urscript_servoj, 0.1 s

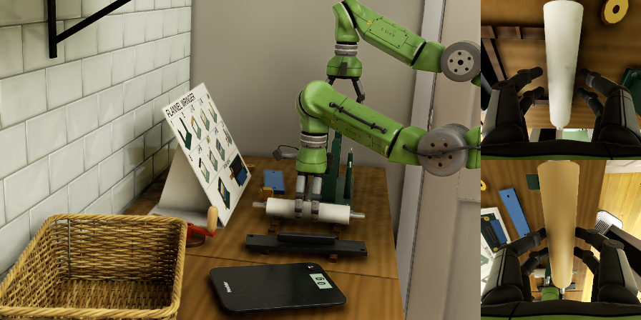R joints -15 43 52 20 116 152 -78, 637 -51 1121, 0 -1 -100, -87 -49 1, 37, tips 18 -26 146, 18 27 146, -18 27 146, -18 -26 146. L joints 4 -5 66 46 129 136 -117, 535 233 942, 0 0 -100, 49 -87 0, 56, tips 18 36 147, 18 -36 147, -18 -36 147, -18 36 147. Torso joints 771. Base. Camera -243 1455 1442, 61 -75 -26, -77 -64 5
servoj([-0.2603, 0.7460, 0.9048, 0.3420, 2.0292, 2.6484, -1.3552]) # right
rq_move(180) # right
set_thumb([0.018, -0.026, 0.146]) # right
set_index([0.018, 0.027, 0.146]) # right
set_middle([-0.018, 0.027, 0.146]) # right
set_ring([-0.018, -0.026, 0.146]) # right
servoj([0.0755, -0.0821, 1.1449, 0.8085, 2.2437, 2.3816, -2.0370]) # left
rq_move(141) # left
set_thumb([0.018, 0.036, 0.147]) # left
set_index([0.018, -0.036, 0.147]) # left
set_middle([-0.018, -0.036, 0.147]) # left
set_ring([-0.018, 0.036, 0.147]) # left
set_torso([0.771])
set_base([0.000, 0.000, 0.0000])

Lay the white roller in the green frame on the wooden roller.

servoj([-0.2861, 0.7798, 0.8256, 0.3784, 2.0564, 2.6188, -1.3039]) # right
rq_move(210) # right
set_thumb([0.018, 0.000, 0.135]) # right
set_index([0.018, -0.010, 0.129]) # right
set_middle([-0.018, -0.011, 0.128]) # right
set_ring([-0.018, 0.011, 0.128]) # right
servoj([0.0754, -0.0832, 1.1368, 0.8140, 2.2509, 2.3721, -2.0304]) # left
rq_move(140) # left
set_thumb([0.018, 0.037, 0.147]) # left
set_base([0.000, 0.000, -0.0001])
